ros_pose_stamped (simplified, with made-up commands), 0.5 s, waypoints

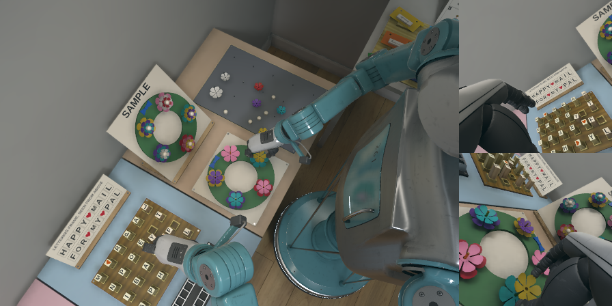R 370 -91 55, 0 0 -100, 97 26 0, 22, tips 15 21 124, 15 72 125, 7 43 70. L 473 250 303, 0 0 -100, -100 0 0, 96, tips 15 12 123, 21 -106 124, 4 -106 125. Base. Camera 344 286 1092, 11 -33 -94, -97 -25 -2
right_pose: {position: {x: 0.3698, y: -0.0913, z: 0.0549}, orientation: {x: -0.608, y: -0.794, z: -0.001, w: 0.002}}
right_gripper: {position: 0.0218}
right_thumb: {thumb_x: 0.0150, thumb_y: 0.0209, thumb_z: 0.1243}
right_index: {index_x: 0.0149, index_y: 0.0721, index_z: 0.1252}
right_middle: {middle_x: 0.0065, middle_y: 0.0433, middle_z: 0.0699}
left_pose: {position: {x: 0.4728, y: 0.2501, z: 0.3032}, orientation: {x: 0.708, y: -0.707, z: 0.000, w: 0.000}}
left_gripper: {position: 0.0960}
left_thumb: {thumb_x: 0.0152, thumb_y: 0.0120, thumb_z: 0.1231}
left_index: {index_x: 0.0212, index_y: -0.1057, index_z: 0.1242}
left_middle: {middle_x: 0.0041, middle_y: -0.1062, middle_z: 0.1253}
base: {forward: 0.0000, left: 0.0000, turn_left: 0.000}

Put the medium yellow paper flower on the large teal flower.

right_pose: {position: {x: 0.3698, y: -0.0913, z: 0.0445}, orientation: {x: -0.608, y: -0.794, z: -0.001, w: 0.002}}
right_gripper: {position: 0.0067}
right_thumb: {thumb_x: 0.0154, thumb_y: 0.0243, thumb_z: 0.1238}
right_index: {index_x: 0.0151, index_y: 0.0689, index_z: 0.1247}
right_middle: {middle_x: 0.0065, middle_y: 0.0433, middle_z: 0.0702}
left_pose: {position: {x: 0.4727, y: 0.2498, z: 0.3033}, orientation: {x: 0.708, y: -0.707, z: 0.000, w: 0.000}}
